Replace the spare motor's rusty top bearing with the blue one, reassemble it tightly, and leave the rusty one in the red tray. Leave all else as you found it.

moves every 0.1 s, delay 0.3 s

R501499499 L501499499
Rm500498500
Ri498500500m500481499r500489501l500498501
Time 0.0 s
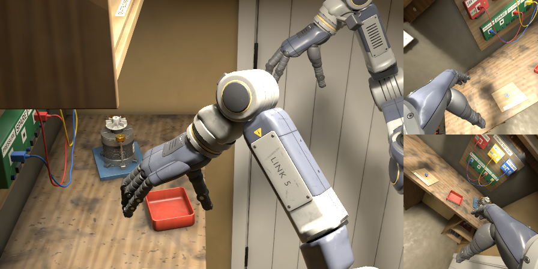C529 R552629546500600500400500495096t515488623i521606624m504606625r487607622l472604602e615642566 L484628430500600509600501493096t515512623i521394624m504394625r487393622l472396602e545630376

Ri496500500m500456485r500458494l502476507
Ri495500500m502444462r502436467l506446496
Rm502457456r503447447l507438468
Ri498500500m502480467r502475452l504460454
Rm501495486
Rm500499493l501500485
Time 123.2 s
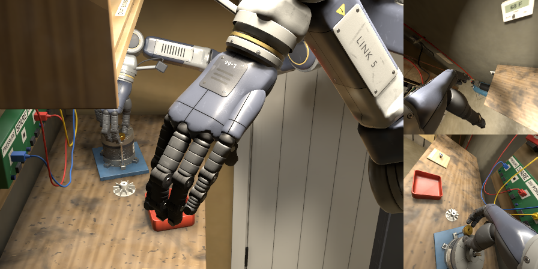C529 R445674569501600501441501419029t515525624i524569626m507569625r490540565l479539559e531647601 L495580374493600505566501575096t515512623i521394624m504394625r487393622l472396602e563592394

R500499499500553500500
R500499500501554500500
R501499500501555500500t500503500i500496500m500497500
R501499501500555500500t500504500i500494500m500496500e468499479
R501499501500554500500t500504500i500494500m500496500
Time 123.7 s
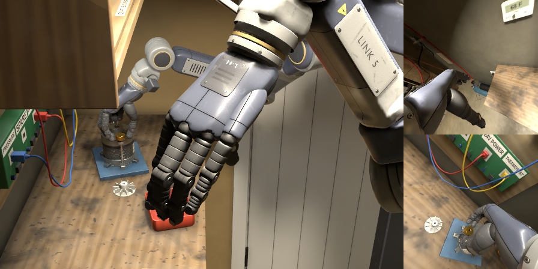C529 R445674568501600500400501495029t515525624i524569626m507569625r490540566l479539559e537654598 L495580374493600505566501575096t515512623i521394624m504394625r487393622l472396602e563592394

R501499501501546500500t500504500i500494500m500496500
R502499500501533500500t500499500i500494500m500496500
R502499500501509499500i500494500m500496500e491496497
R501500500501484499500t500503499i500498499m500499500
R502500501500464499500t501510498i499496498m500497499r500500499l500500499
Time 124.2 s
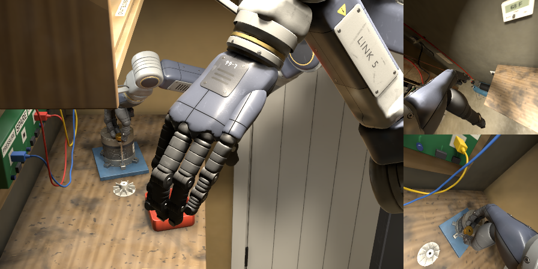C529 R445674569499600499439500580020t515528624i524563626m507565625r490540566l479539559e522655586 L495581374493600506566501575096t515512623i521394624m504394625r487393622l472396602e563592394

R502500500499451499500t501516496i499493497m499495497r500500497l500500497e533503523
R502499500500445500500t501517495i498491497m499493497
R502499500500444500500i498490497m499492497r500500497
R501499500499445500500t500516495r500500497l501501498e519491519
R501499501499446500500l501501498
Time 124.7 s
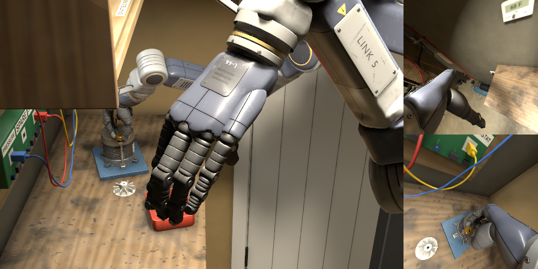C529 R445674569501600500416501554017t516529624i524560625m506562625r490540565l479539558e529655591 L495580374493600506566501575096t515512623i521394624m504394625r487393622l472396602e563592394

R501499501499447500500t500515496r500500497l501501498
R501499501499447500500r500500497l500500498
R500500501499446500500
R500499501499446500500t499515495r500501498l500500498
R500499501499453501500e466475496
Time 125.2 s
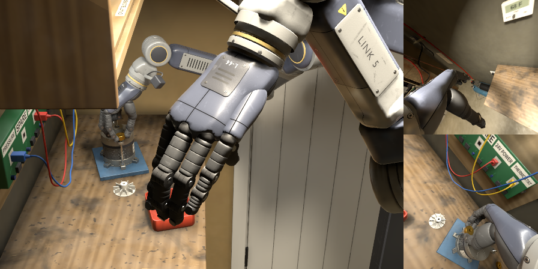C529 R445674568501600501414501448015t516530624i524560626m505562625r490540560l479540554e535648601 L495580374493600506566501575096t515512623i521394624m504394625r487393622l472396602e563592394

R500499501499464501500
R500498500499478500500t499516495r499501499l500501499
hold
R500497500500498500500
R500495500m501493497r500501499l500501499
